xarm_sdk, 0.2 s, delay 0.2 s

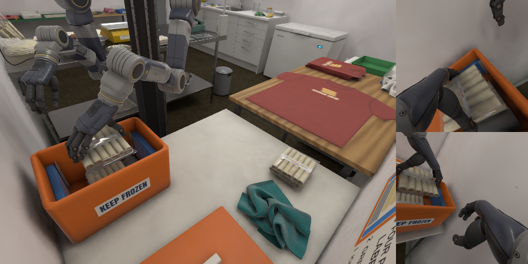R 438 -204 252, 30 0 -96, 96 -1 30, 46, tips 15 17 124, 24 77 125, 6 77 125, -10 40 66, -22 39 59. L 560 -15 212, -1 1 -100, -64 77 1, 96, tips 15 22 118, 21 -115 120, 4 -114 122, -12 -116 116, -28 -104 103. Base. Camera 977 235 597, -78 5 -62, 2 100 5
right.set_servo_cartesian([438.2, -204.3, 252.4, 162.8, -0.1, 89.6])
right.set_gripper_position(404)
right.move_thumb(15.2, 16.5, 124.3)
right.move_index(23.8, 77.2, 125.3)
right.move_middle(6.4, 77.0, 125.2)
right.move_ring(-10.0, 40.0, 66.1)
right.move_little(-21.7, 39.5, 59.0)
left.set_servo_cartesian([559.6, -14.7, 211.8, 179.2, -0.1, -140.1])
left.set_gripper_position(850)
left.move_thumb(15.2, 22.1, 118.0)
left.move_index(21.1, -115.1, 119.8)
left.move_middle(4.0, -114.1, 122.1)
left.move_ring(-12.2, -115.8, 116.2)
left.move_little(-27.9, -103.7, 102.6)
base.move(0.0, 0.0, 0.0)

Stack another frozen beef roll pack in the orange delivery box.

right.set_servo_cartesian([438.1, -204.3, 252.5, 162.8, -0.1, 89.6])
right.move_thumb(15.1, 16.2, 124.5)
right.move_index(23.6, 77.4, 125.1)
right.move_middle(6.5, 77.5, 125.4)
right.move_ring(-10.0, 40.2, 65.6)
right.move_little(-21.3, 39.7, 58.3)
left.set_servo_cartesian([563.4, -16.8, 178.0, 179.1, -0.1, -141.5])
left.move_thumb(13.6, 4.4, 122.9)
left.move_index(20.9, -101.2, 124.5)
left.move_middle(4.3, -103.5, 123.9)
left.move_ring(-12.5, -113.5, 117.1)
left.move_little(-28.0, -104.0, 102.8)
